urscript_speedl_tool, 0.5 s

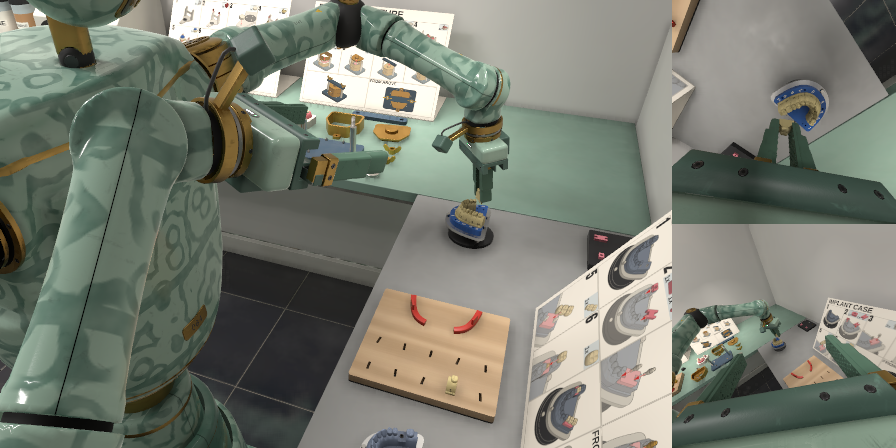R -3 246 500, 70 29 65, 66 7 -75, 110. L 280 552 886, 16 99 -1, -19 4 98, 15. Base. Camera 1533, 0 58 82, 100 0 0

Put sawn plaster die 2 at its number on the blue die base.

speedl(in_tool([0.000, 0.000, 0.000, 0.00, 0.00, 0.00]), a=5) # right
rq_move(0) # right
speedl(in_tool([-0.051, 0.075, 0.056, 0.04, 0.24, 0.54]), a=5) # left
rq_move(255) # left
set_base([0.000, 0.000, 0.000])
